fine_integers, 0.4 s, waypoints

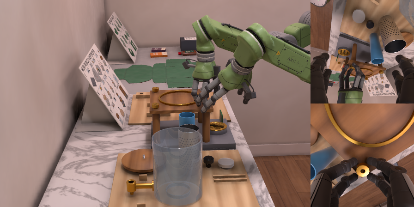R 575 109 173, 0 0 -100, -44 -90 0, 18, tips 18 -17 146, 18 17 147, -18 17 147, -18 -17 147. L 513 274 242, 33 -47 -82, 82 57 0, 126, tips 18 74 146, 18 -74 147, -18 -74 147, -18 74 146. Base. Camera 483 1518 697, 18 -92 -35, -98 -17 -4
57489,10888,17348,30552,-7147,-62,1760,1834,-1653,14636,1842,1707,14680,-1842,1701,14654,-1842,-1679,14656,51257,27378,24188,11959,22812,-3754,12610,1828,7398,14616,1842,-7410,14680,-1842,-7400,14678,-1842,7373,14649,0,0,0

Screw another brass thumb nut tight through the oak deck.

57495,10880,17366,30553,-7149,-55,351,1834,-969,14637,1842,803,14689,-1842,903,14666,-1842,-876,14666,51316,27324,24169,11900,22910,-3694,12610,1826,7309,14670,1842,-7395,14700,-1842,-7390,14685,-1842,7382,14648,-23,25,-4
